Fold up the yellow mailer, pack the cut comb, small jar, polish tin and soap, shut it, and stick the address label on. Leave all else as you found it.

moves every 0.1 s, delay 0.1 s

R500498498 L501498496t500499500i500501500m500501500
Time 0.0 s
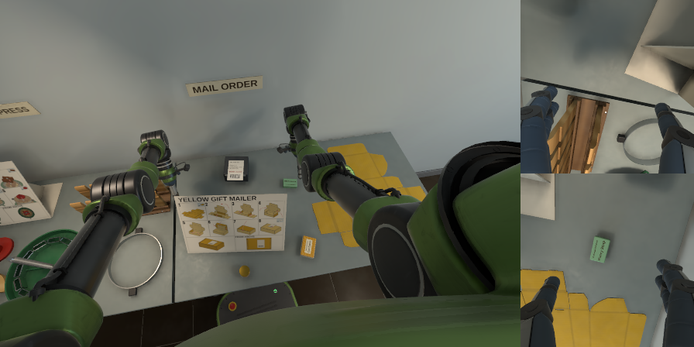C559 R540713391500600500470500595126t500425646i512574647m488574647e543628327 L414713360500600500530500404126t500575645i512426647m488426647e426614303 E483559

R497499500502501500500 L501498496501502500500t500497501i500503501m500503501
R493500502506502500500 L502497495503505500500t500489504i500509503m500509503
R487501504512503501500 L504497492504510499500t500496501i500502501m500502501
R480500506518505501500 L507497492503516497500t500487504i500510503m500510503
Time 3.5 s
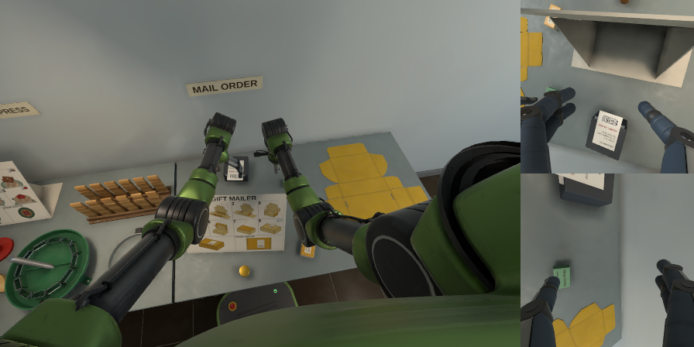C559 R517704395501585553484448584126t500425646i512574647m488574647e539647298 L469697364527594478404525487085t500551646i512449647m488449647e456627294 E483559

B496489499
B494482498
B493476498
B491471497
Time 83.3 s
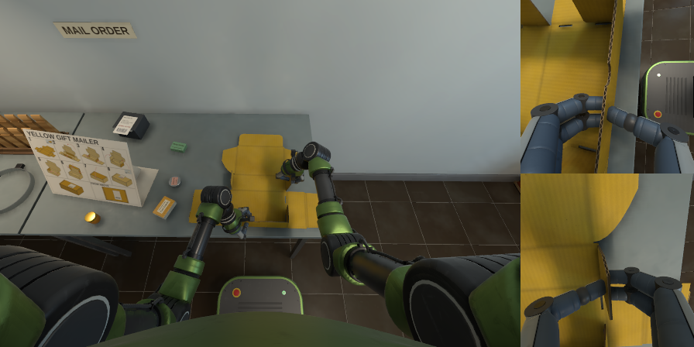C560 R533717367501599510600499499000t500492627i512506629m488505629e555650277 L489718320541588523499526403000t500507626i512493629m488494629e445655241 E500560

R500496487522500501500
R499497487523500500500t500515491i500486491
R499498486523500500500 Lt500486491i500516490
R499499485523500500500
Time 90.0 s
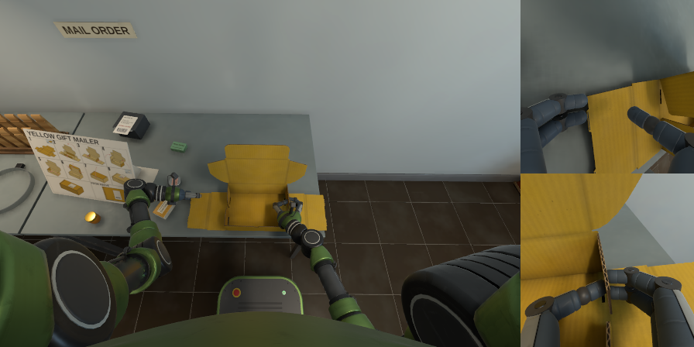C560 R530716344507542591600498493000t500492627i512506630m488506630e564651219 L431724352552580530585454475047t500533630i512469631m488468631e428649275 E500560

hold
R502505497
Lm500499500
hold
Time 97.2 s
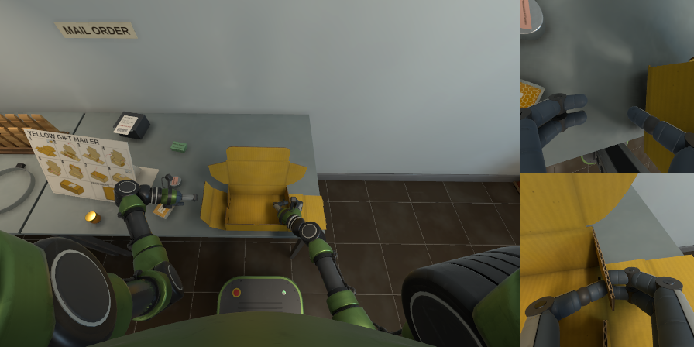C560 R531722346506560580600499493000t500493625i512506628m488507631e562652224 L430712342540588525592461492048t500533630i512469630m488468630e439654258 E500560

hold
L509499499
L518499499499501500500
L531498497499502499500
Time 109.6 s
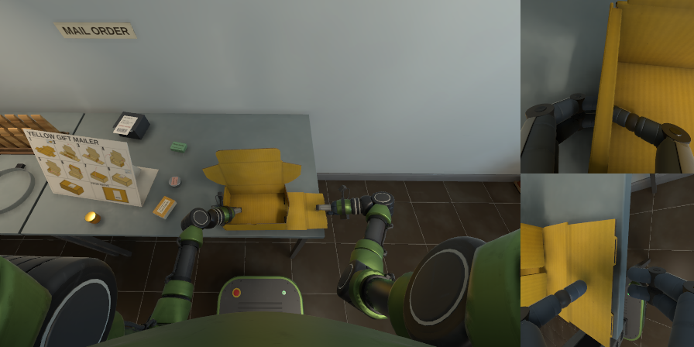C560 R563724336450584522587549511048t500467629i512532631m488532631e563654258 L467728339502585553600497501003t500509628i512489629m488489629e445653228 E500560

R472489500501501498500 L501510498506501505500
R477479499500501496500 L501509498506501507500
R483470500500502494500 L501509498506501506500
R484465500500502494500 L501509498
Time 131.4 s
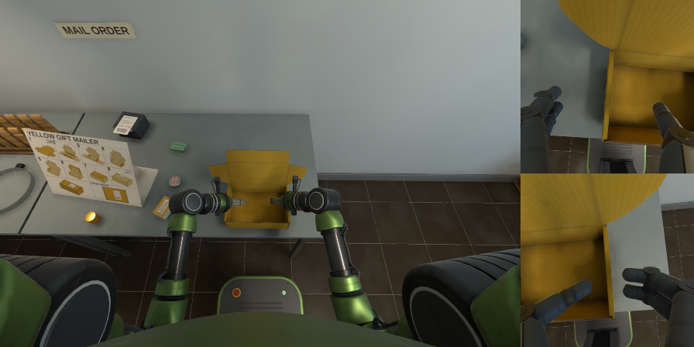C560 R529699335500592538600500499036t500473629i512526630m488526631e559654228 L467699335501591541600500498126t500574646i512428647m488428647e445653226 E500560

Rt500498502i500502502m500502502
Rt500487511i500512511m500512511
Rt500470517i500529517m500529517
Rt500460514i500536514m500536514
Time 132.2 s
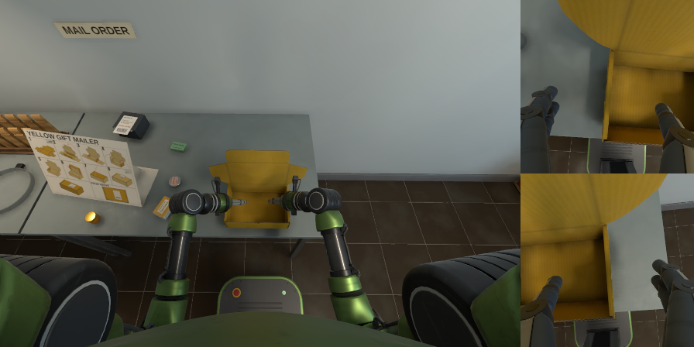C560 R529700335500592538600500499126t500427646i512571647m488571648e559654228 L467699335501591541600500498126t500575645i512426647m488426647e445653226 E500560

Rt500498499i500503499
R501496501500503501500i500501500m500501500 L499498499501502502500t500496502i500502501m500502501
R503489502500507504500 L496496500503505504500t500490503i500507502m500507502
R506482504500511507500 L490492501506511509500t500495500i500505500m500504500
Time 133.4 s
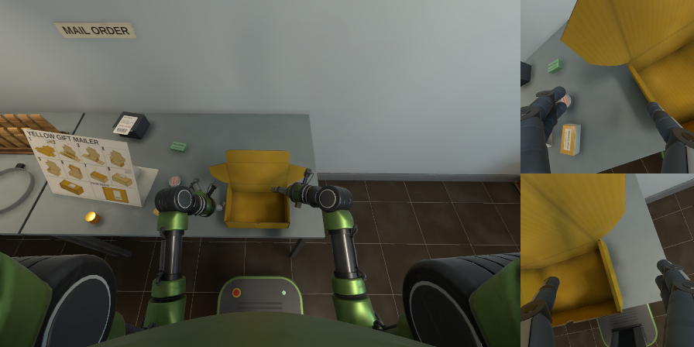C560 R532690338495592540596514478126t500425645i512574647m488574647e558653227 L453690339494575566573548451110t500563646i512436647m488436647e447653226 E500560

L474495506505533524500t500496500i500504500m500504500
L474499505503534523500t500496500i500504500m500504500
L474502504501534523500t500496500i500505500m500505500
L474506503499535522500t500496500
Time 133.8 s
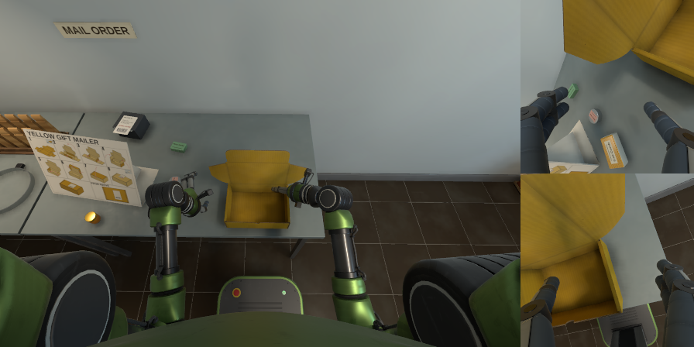C560 R532690338495592539596515478126t500425645i512574647m488574647e558653227 L444688342502570572532567434101t500559646i512441647m488441647e448654229 E500560

L474509502497535521500t500496500i500505500m500504500
R500500499 L473512500495536520500t500495500i500505500m500505500
L473514498493536519500t500495500i500505500m500505500
L473515497491537518500t500495500i500505500m500505500
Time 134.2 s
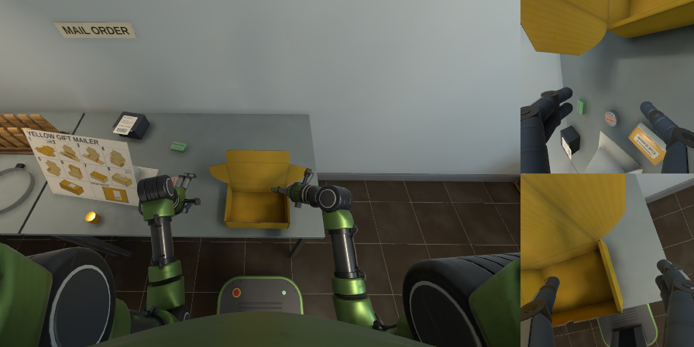C560 R532690338495592539596515478126t500425645i512574647m488574647e558653227 L435692343514574566484567428090t500554646i512446647m488446647e448655235 E500560

L473516496489537517500t500496500i500505500m500505500
L473517494488537516500t500496500i500503500m500503500
L474517493487536515500t500487499i500509500m500510500
L474516493486536514500t500499500i500502500m500502500
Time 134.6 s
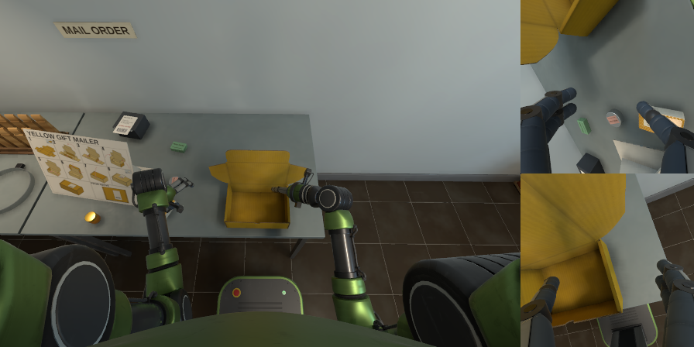C560 R532690338495592539596515478126t500425645i512574647m488574647e558653227 L425698341524585547441551437080t500548646i512451647m488451647e447655243 E500560

L475514492485536514500
L475512493484536513500
L475510494483536513500
L476508495483536513500
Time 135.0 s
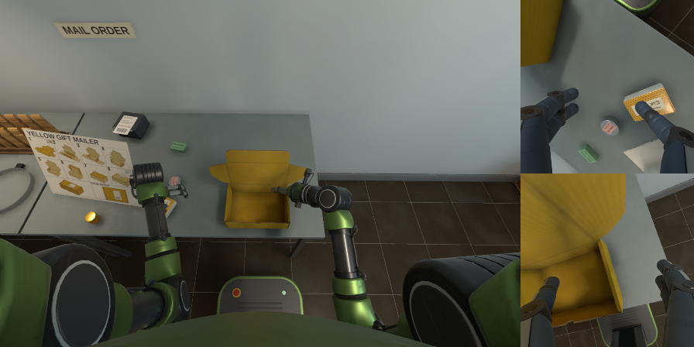C560 R532690338495592539596515478126t500425645i512574647m488574647e558653227 L416704338524595519412530463077t500547646i512454647m488453647e445655251 E500560

L477505496483536513500
L478503499483536513500
L479500502482536513500
L481498505483534512500
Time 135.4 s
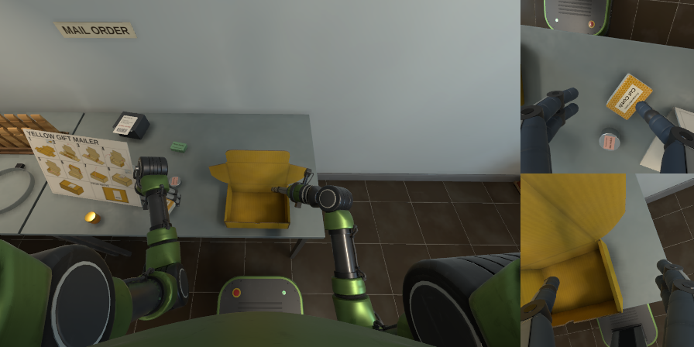C560 R532690338495592539596514478126t500425645i512574647m488574647e558653226 L407706337509599487401509505078t500548646i512453647m488453647e442654260 E500560

L483496507484532512500
L487496506487527510500
L490496505490520508500
L494497503494512505500
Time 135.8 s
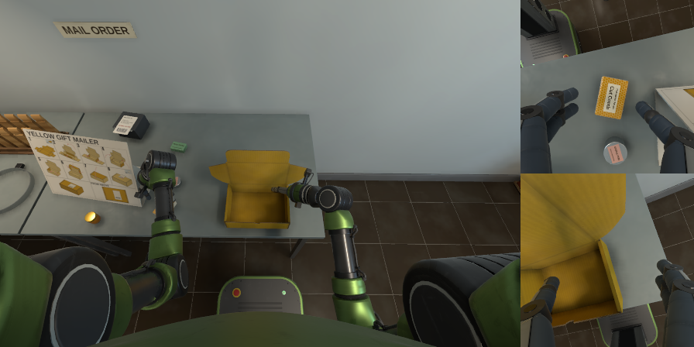C560 R532690338495592539596514478126t500425645i512574647m488574647e558653226 L401705339489595470407501538078t500548646i512453647m488453647e442653264 E500560

hold
hold
hold
L500508499t500499500i500501500m500501500
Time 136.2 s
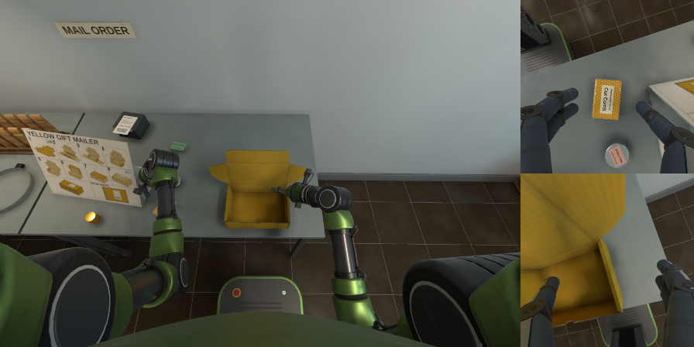C560 R532690338495592539596515478126t500425645i512574647m488574647e558653226 L400704339486594469409500542078t500548646i512453647m488453647e442653265 E500560

L500518499t500499500i500501500m500501500
L499531499t500496500i500503500m500503500
L499537499t500497500i500503500m500503500
L499538499
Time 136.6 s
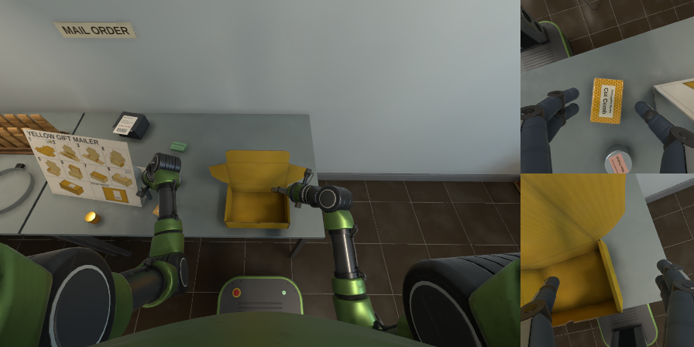C560 R532690338495592539596515478126t500425645i512574647m488574647e558653226 L400711339486594469409500542074t500546646i512455647m488455647e442653265 E500560

L500535499t500493500i500506500m500506500
L500528499t500497500i500502500m500502500
L501521499t500492499i500506500m500506500
Lt500502500i500499500m500499500
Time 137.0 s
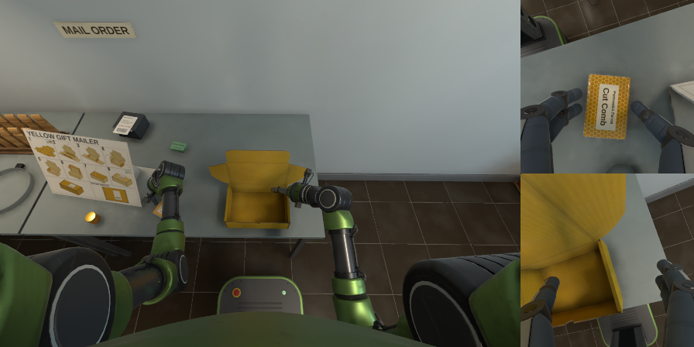C560 R532690338495592539596514478126t500425645i512574647m488574647e558653226 L400723339486594469409500542065t500541646i512459647m488459647e442653266 E500560

L501505499t500503500
hold
Lt500495500i500505500m500504500
Lt500488500i500512500m500512500
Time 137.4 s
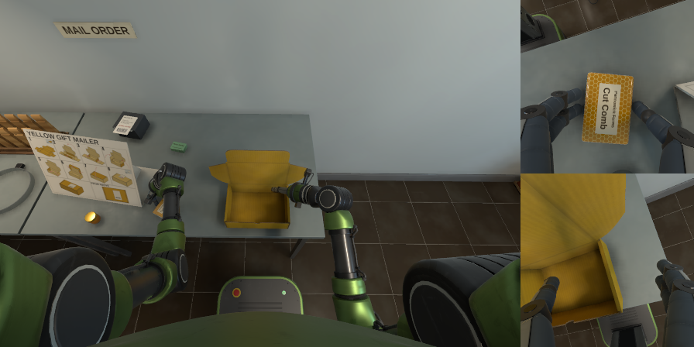C560 R532690338495592539596515478126t500425645i512574647m488574647e558653226 L400725339486594469409500542065t500542645i512459647m488460646e442653267 E500560

Lt500488500i500512500
Lt500499500i500499500m500501500
Lt500496499i500502499m500502500
Lt500491497i500507498m500505499
Lt500488497i500509498m500507499
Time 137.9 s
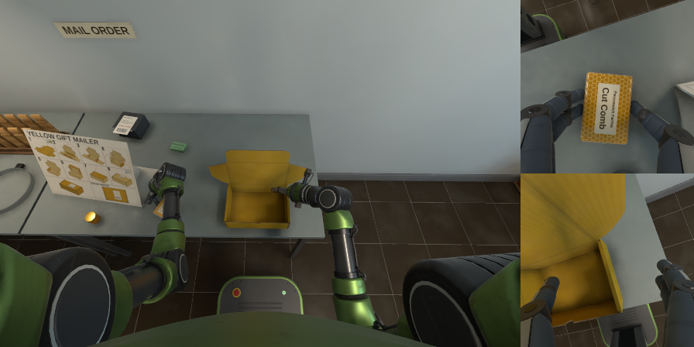C560 R532690338495592539596515478126t500425645i512574647m488574647e558653227 L400725339486594469409500542054t500535645i512464647m488464646e442653267 E500560

Lt500486497i500512498m500511498
Lt500487498
Lm500512499
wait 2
L499494499
L499487499
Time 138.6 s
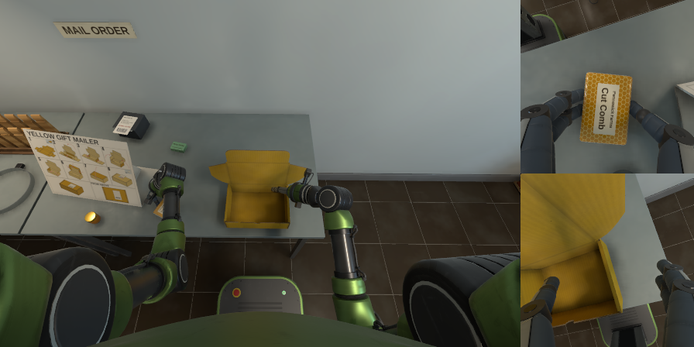C560 R532690338495592539596515478126t500425645i512574647m488574647e558653226 L400725339486594469409501542053t500534645i512464646m488464646e441653267 E500560

L500478498501499500500
L501472498502496499500
L501472496505490498500
L501477495509485497500
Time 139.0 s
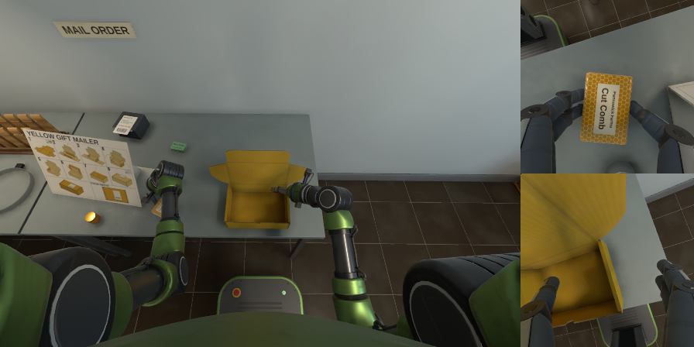C560 R532690338495592539596514478126t500425645i512574647m488574647e558653226 L400720339487594470409500541053t500534645i512465646m488464647e442653265 E500560

L503485493512479496500
L504491493515474495500
L506493494516471494500
L508492495517469494500
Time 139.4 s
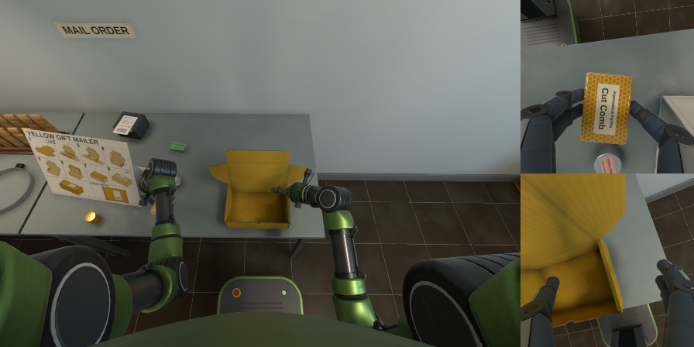C560 R532690338495592539596515478126t500425645i512574647m488574647e558653226 L401714337497598480402501519053t500534645i512465646m488464647e442654261 E500560

L511490495518468494500
L514488497519468494500
L516486498520467493500
L518483499521466492500
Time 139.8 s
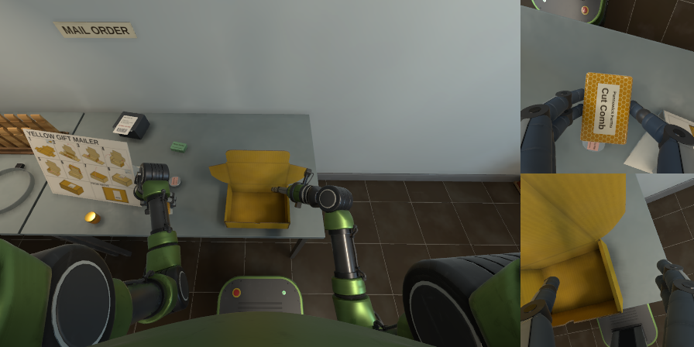C560 R532690338495592539596514478126t500425645i512574647m488574647e558653226 L405711337507600503402508482053t500535645i512465646m488464647e443655255 E500560

L521480499522465491500
L524477499522465491500
L526474499522465490500
L528472499521465489500
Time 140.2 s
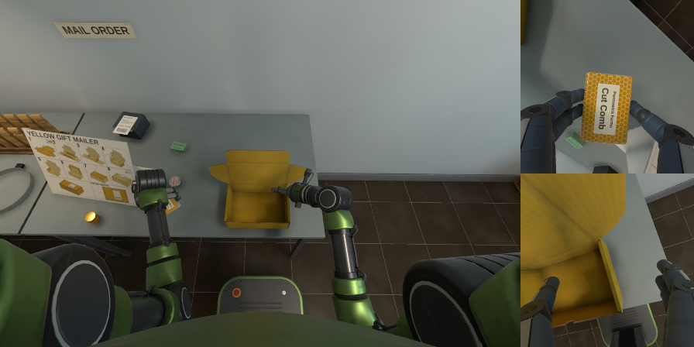C560 R532690338495592539596514478126t500425645i512574647m488574647e558653226 L412705337510594533419527448053t500535645i512465646m488465647e446655246 E500560

L530470497520465487500
L532469496520466486500
L534469494519466484500
L535469492518466482500
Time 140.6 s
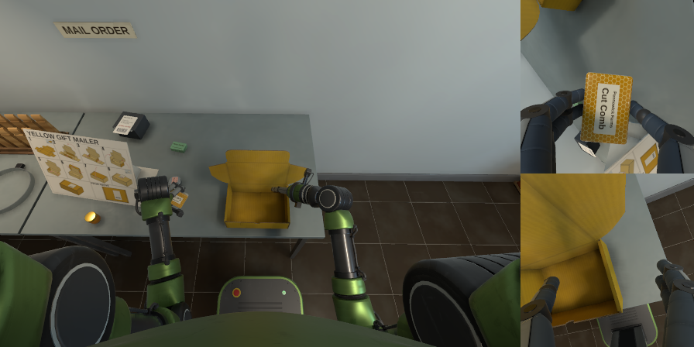C560 R532690338495592539596514478126t500425645i512574647m488574647e558653227 L423693338501580561456555429053t500535645i512465646m488465647e449654232 E500560

L537471491516466480500
L538473490514467478500
L540478489511467476500
L540483489508468475500
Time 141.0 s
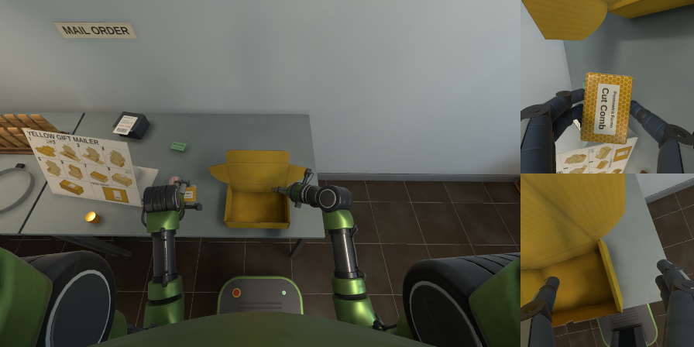C560 R532690338495592539596515478126t500425645i512574647m488574647e558653227 L434684336492569572495572431053t500535645i512465646m488465647e448653224 E500560

L542490490505468473500
L542496490502469472500
L544503492499469471500
L545509493496470471500
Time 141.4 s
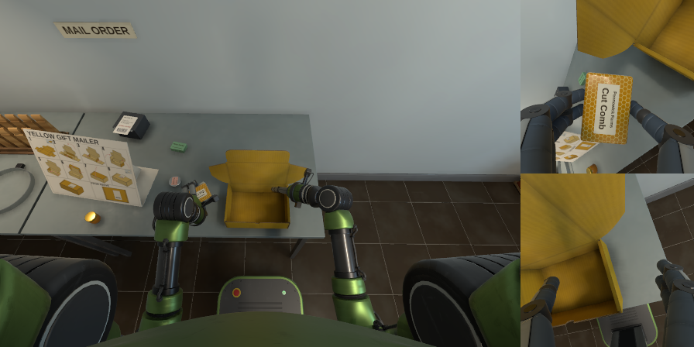C560 R532690338495592539596515478126t500425645i512574647m488574647e558653227 L451680332484568572548569446053t500535645i512465646m488465647e443651218 E500560

L547516496492471470500
L548520498490471471500
L549524501487472471500
L549526503486472472500
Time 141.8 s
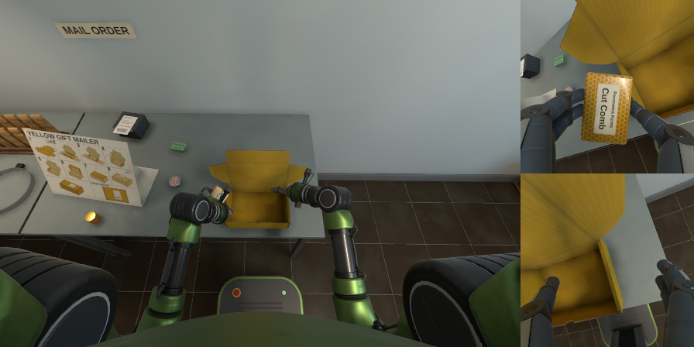C560 R532690338495592539596515478126t500425645i512574647m488574647e558653227 L467685330485580559584541465053t500535645i512465646m488465647e440652223 E500560

L547526505485474474500
L544524506485477477500
L535519507488482482500
L525514506491487487500
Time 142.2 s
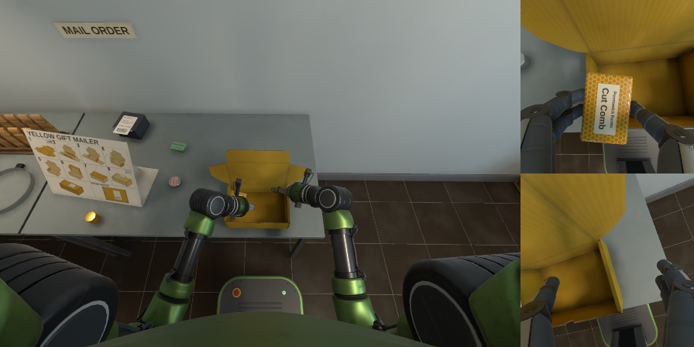C560 R532690338495592539596514478126t500425645i512574647m488574647e558653227 L482694331494591542598512486053t500535645i512465646m488465647e440654229 E500560

L513508503495493493500
hold
hold
hold
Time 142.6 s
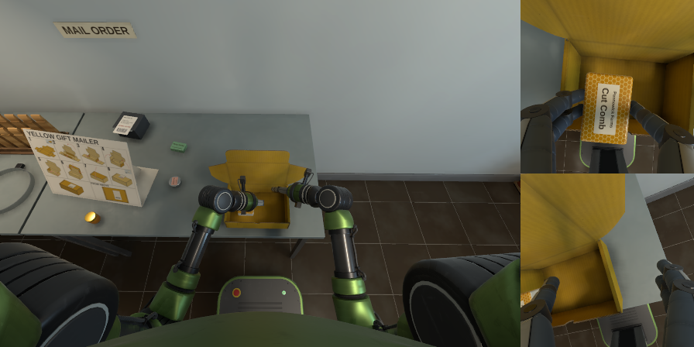C560 R532690338495592539596515478126t500425645i512574647m488574647e558653227 L488698332500594534600500498053t500535645i512465646m488465647e441654233 E500560

hold
hold
L500512499
L501526499500499500500
L501542498
